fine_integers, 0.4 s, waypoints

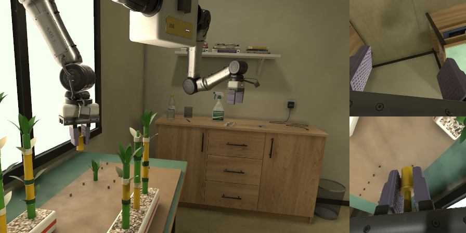R 160 -556 244, 0 0 -100, -24 -97 0, 17. L 273 263 309, 0 0 -100, 0 -100 0, 94. Base. Camera 758 -923 441, -58 79 -18, 80 60 4
15996,-55608,24361,31161,-3863,-14,1711,27312,26343,30886,31407,0,0,9400,0,0,0

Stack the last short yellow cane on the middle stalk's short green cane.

27334,-51048,32488,31222,-3332,-27,0,27332,26352,30875,31416,0,-1,9400,-3,1,-2
